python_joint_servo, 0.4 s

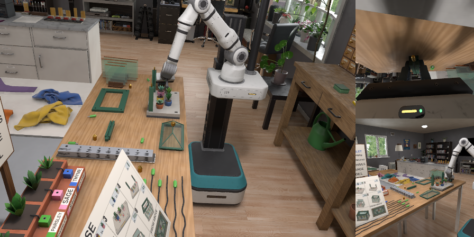R joints 69 40 124 -69 48 -21, 64 -436 21, -67 -19 -72, 26 -97 1, 21. Torso joints 534. Base. Camera 1712 -427 733, -86 6 -50, 2 100 8
arm.servo_j([1.198, 0.697, 2.169, -1.208, 0.838, -0.362])
arm.gripper.move(0.021)
torso.move(0.534)
base.move(0.000, 0.000, 0.000)

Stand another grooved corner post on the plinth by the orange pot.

arm.servo_j([1.195, 0.494, 2.173, -0.981, 0.862, -0.634])
arm.gripper.move(0.010)
